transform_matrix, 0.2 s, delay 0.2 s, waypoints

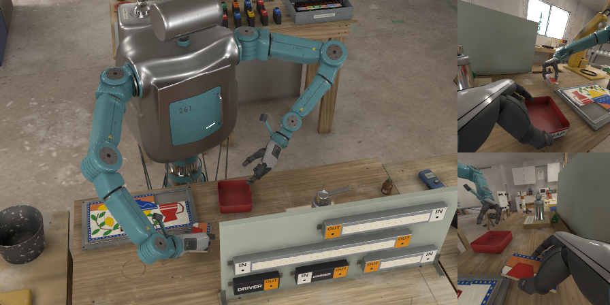R 496 -192 51, -58 43 -69, 58 82 2, 32, tips 16 15 124, 16 79 125, 6 45 63. L 367 65 89, -32 -69 -65, -91 42 0, 50, tips 15 -2 124, 15 -91 125, 6 -43 74. Base. Camera 1487 -682 1381, -64 38 -67, 52 85 -1
right matrix: -0.577 0.579 -0.577 0.496 0.388 0.815 0.430 -0.192 0.719 0.024 -0.695 0.051; gripper: 0.032; thumb: 0.016 0.015 0.124; index: 0.016 0.079 0.125; middle: 0.006 0.045 0.063
left matrix: -0.272 -0.907 -0.323 0.367 -0.588 0.422 -0.690 0.065 0.762 0.002 -0.648 0.089; gripper: 0.050; thumb: 0.015 -0.002 0.124; index: 0.015 -0.091 0.125; middle: 0.006 -0.043 0.074
base: 0.000 0.000 0.000

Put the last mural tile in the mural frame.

right matrix: -0.669 0.299 -0.680 0.454 0.174 0.953 0.248 -0.188 0.722 0.047 -0.690 0.060; gripper: 0.016; thumb: 0.018 0.036 0.120; index: 0.017 0.057 0.121
left matrix: -0.269 -0.909 -0.318 0.367 -0.588 0.416 -0.694 0.065 0.763 0.000 -0.647 0.089; middle: 0.006 -0.044 0.075
base: 0.000 0.000 -0.001
